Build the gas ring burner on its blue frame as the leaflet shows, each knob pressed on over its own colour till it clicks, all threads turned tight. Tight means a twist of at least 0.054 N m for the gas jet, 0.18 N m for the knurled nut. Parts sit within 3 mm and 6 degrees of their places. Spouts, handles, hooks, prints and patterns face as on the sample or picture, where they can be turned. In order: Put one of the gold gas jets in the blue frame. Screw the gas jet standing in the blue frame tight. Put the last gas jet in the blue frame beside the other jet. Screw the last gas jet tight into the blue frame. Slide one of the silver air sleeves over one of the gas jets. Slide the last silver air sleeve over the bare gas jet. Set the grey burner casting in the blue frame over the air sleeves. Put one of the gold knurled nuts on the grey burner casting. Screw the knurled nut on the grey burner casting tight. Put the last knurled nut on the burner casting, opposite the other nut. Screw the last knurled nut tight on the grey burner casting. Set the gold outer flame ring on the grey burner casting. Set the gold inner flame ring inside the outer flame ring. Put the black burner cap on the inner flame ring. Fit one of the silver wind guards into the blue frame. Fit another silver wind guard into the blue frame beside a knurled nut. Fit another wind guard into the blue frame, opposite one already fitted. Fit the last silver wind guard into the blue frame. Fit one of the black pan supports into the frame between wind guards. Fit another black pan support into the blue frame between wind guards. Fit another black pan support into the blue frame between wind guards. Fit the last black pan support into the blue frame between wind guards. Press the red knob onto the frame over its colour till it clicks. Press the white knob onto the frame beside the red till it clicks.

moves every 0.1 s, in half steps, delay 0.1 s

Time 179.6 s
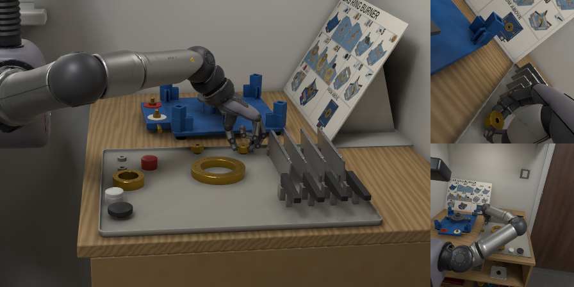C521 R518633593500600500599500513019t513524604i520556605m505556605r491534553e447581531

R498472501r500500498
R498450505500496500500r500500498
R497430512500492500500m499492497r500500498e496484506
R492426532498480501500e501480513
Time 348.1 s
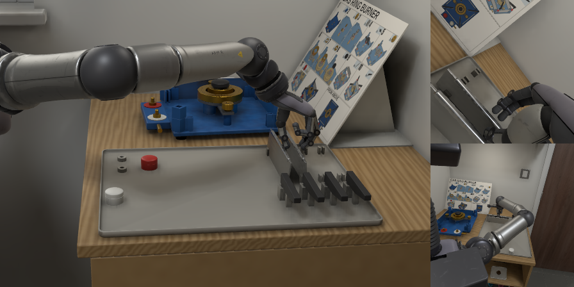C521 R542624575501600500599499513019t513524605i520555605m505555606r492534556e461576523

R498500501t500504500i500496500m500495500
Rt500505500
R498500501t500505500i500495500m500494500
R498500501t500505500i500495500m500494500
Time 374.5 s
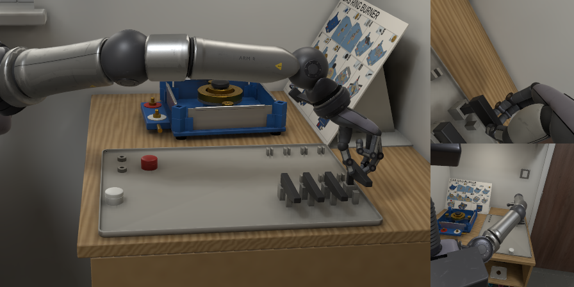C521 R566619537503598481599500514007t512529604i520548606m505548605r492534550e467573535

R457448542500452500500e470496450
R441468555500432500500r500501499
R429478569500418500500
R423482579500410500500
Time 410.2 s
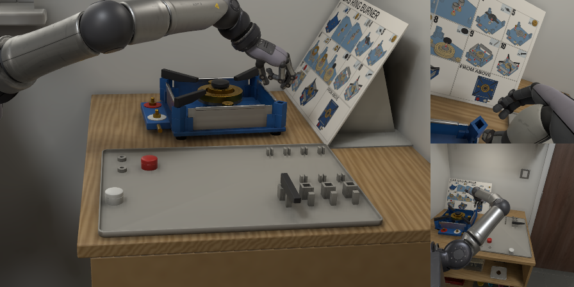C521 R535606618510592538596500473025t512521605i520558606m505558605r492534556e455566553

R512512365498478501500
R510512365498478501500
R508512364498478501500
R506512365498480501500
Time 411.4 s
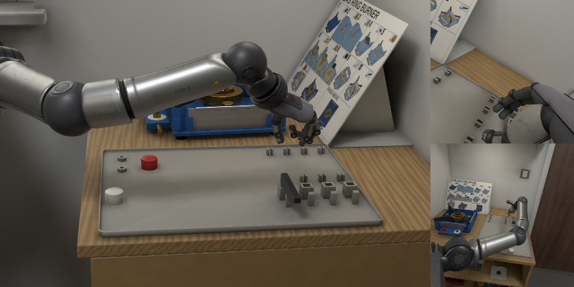C521 R537613549497592538600500507025t512520605i520558606m505558605r492534556e444593529

R489514413499492498500
R492512445
R495508472
R496504491498498501500
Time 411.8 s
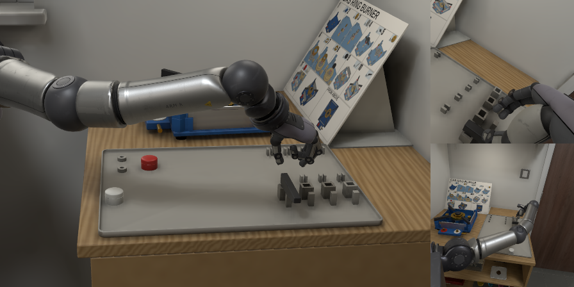C521 R536616533496592538599499512025t512520605i520558606m505558605r492534556e445591530

hold
hold
hold
R500510500i500499500m500499500
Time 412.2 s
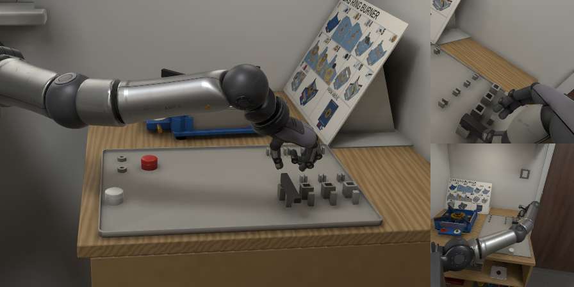C521 R536616531495593537599500513025t512521605i520558606m505558605r492534556e445590530

R501524497
R501538497
R499546498
R497542499
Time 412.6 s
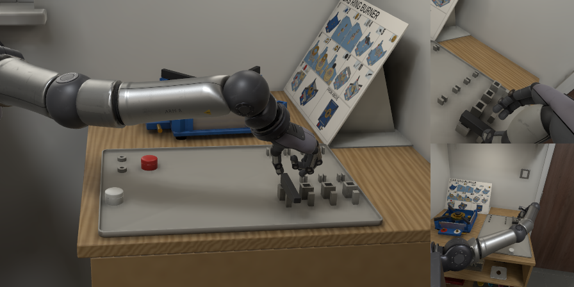C521 R536621531495593537599500513024t512520605i520557606m505557605r492534556e445591530

R496532502
R496516502
hold
hold
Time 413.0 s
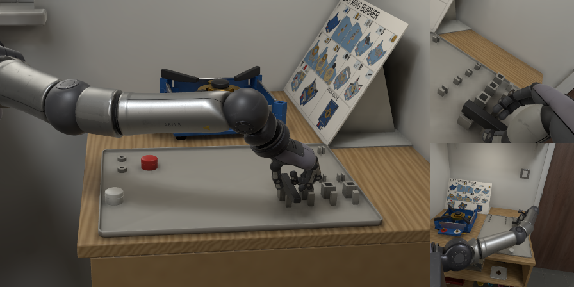C521 R536626531495593537599500513024t512520605i520557606m505557605r492534556e444593530

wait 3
R499498503
R500500504
hold
hold
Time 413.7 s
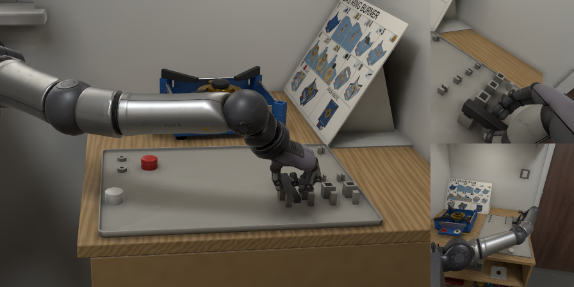C521 R536626530495593537599500513024t512520605i520557606m505557605r492534556e445593530

hold
Rt500504500i500495500m500496500
R496500502t500505500i500494500m500495500
Rt500505500i500494500m500495500
Rt500505500i500494500m500495500
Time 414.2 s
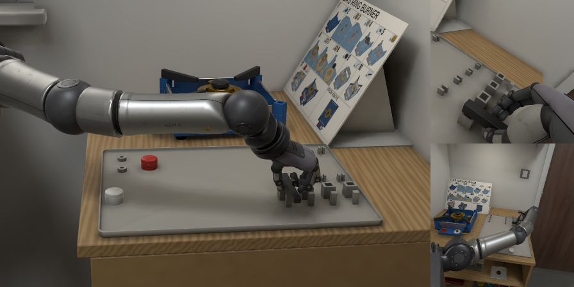C521 R536626531495593537599500513018t512523605i520554606m505554605r492534556e445593530

Rt500505500i500494500m500495500
R497498503t500505500i500494500m500495500
Rt500499500i500498499m500495500
Rt501506498i499496498m500498499
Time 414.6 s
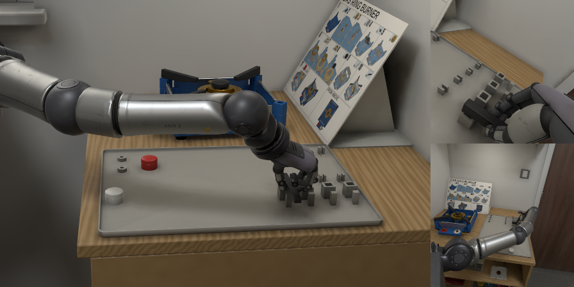C521 R536626531495593537599500513009t512527605i520548606m505549606r492534556e445593530

Rt501513495i499494497m500497497r500500498
Rt502520493i498491497m500495496
Rm499493496r500500497
Rt502517494
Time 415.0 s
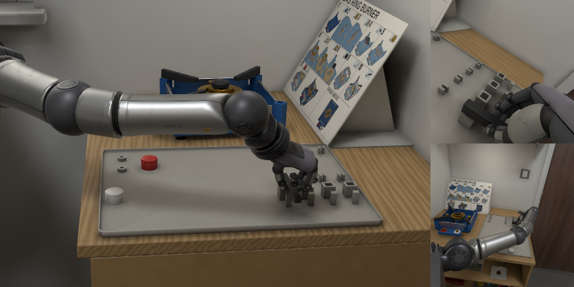C521 R536627531495593537599500513007t512528604i520548606m506549605r492534554e445593530

R496490502i498490496r500500498
R496476502r500500498
R496456502
R497440503r500500498
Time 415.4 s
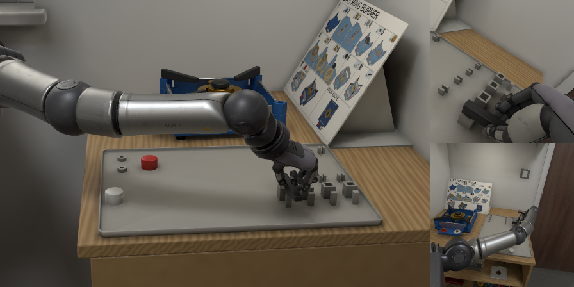C521 R536626531495593537599500513007t512528604i520548606m504548605r492534552e445593530

R493438505498508501500
R490446507498522501500r500500498
R483458505500544500500e470558471
R477466503500564500500e458568468
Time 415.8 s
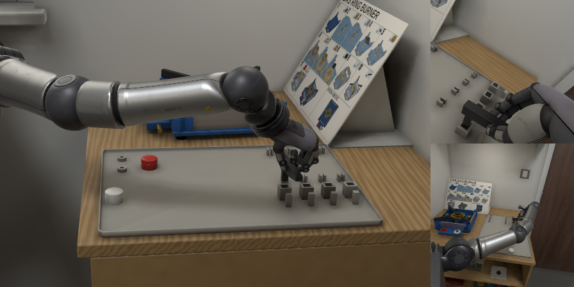C521 R536616531497593537600501507007t512528604i520547606m504548605r492534549e443595529

R470472502500580500500r500501499e452564468
R468474503499588498500e458558479
R467478505499592498500e468542485
R471482508499594498500
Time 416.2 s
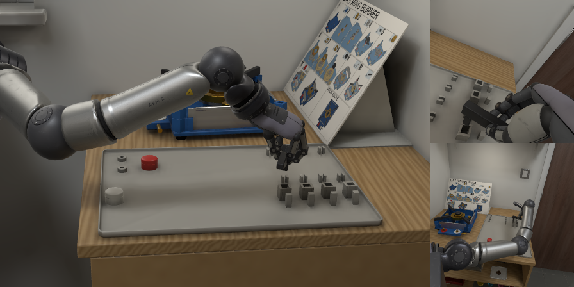C521 R532612532513593535593501463007t512528604i520547606m504548605r492535548e436605524

R472484510499594498500r500501499
R472486510499594498500
R470486511499592498500
R472486512500592500500
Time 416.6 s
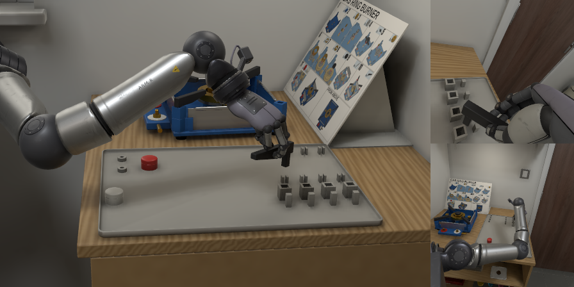C521 R528610532528593524565500424007t512528604i520547606m504548605r492536547e435605524

R472486512502594499500
R472486512500594500500
R472486512499594498500
R478488509499576498500
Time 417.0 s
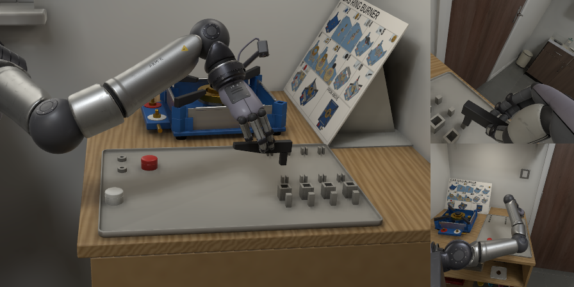C521 R524608533536593507517501401007t512528604i520547606m504548605r492536547e440598526

R485492506499548498500
R493496503
hold
hold
